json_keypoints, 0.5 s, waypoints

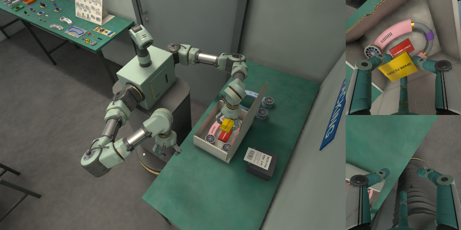R 356 -278 188, 0 0 -100, -100 0 0, 68, tips 0 -42 147, 37 21 147, -36 21 147. L 510 34 130, 0 0 -100, 0 100 0, 54, tips 0 31 145, 33 -18 146, -33 -18 146. Base. Camera 689 -555 1038, -41 42 -81, 81 58 -10
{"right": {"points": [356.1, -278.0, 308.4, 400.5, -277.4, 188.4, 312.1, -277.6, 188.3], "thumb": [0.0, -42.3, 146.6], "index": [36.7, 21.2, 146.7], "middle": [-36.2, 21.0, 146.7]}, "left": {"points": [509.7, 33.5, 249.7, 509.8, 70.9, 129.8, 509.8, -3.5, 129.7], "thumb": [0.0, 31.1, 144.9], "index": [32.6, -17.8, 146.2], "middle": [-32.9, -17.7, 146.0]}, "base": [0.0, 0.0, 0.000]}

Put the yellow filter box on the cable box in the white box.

{"right": {"points": [356.1, -277.4, 308.5, 400.6, -277.0, 188.6, 312.3, -277.2, 188.4], "thumb": [0.0, -42.9, 146.4], "index": [37.0, 21.3, 146.7], "middle": [-36.1, 20.5, 146.3]}, "left": {"points": [508.2, 40.9, 179.0, 508.4, 71.0, 59.1, 507.5, 11.6, 58.9], "thumb": [0.0, 29.9, 143.7], "index": [21.0, -15.2, 143.4], "middle": [-21.0, -15.7, 143.1]}, "base": [-0.1, 0.1, 0.000]}
